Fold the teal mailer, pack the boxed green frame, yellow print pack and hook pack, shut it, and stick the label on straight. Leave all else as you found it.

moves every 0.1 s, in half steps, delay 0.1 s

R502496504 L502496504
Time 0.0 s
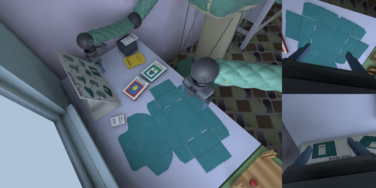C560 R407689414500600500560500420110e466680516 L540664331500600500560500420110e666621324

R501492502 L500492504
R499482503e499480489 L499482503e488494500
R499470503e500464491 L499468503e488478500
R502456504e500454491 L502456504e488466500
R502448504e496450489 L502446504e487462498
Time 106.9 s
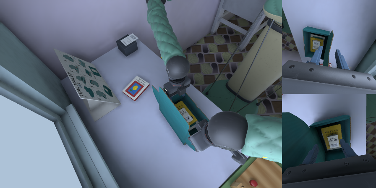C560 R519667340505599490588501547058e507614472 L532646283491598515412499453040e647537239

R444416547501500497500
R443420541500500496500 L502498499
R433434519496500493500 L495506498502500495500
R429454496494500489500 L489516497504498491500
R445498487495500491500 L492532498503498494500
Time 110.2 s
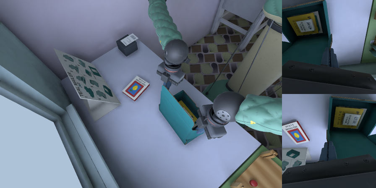C560 R511661345481597486565502424002e512623477 L538661294478597492527498404002e642541241

R530508501485544518500 L517508527496454523500
R536516508480526527500 L530518525490474531500
R543524515477510538500e525526529 L540526523483490539500e516558487
R543532520476502543500e528526539 L544534522480498543500e520578487
R541536521475500546500e532532537 L543542520478500544500e520596491
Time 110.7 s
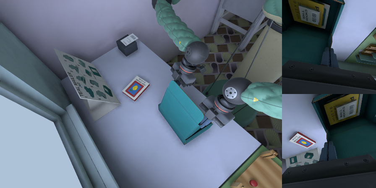C560 R520665347454586477541497409002e519631484 L545665301455585474553502415002e646554238

R538542520476500548500e536540533 L540548519478500547500e519612497
R535548517475500550500e543546529 L535554517474500548500e514622504
R529554516473500551500e548548524 L531558515474500548500e508626514
R523550513476500548500e542544514 L525556512477500545500e501612522
R518546508477500542500e537540505 L522554511479500541500e504606523
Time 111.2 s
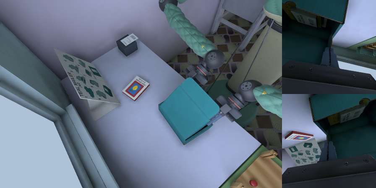C560 R529680352421544458544495410002e530643492 L554680306422544456551505414002e649585240

R513536507482500533500e529530498 L514542508483500532500e521598521
R509524504489500522500e518520495 L511530503488502520500e526576513
R504506500496500509500e505510493 L507514501495502507500e515536506
L504504500499500503500
hold
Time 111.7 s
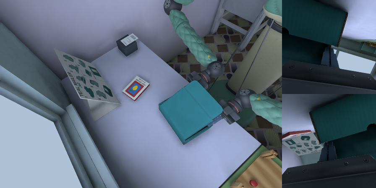C560 R531686353414526455545494411002e535647493 L556686307415525453550506413002e654600243

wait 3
R502496499 L503500501
hold
hold
R502498499 L503500501499500498512
hold
hold
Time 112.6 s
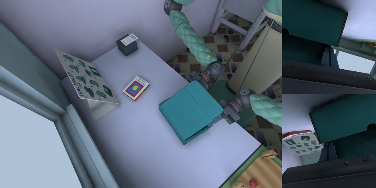C560 R531686353415526455545494411002e535647493 L556686307416526453550506414006e654600243

hold
L503498501
R503496501 L513490507502500499500e518506495
L527480512502502495500e541516491
L539476497500504484500e558494477
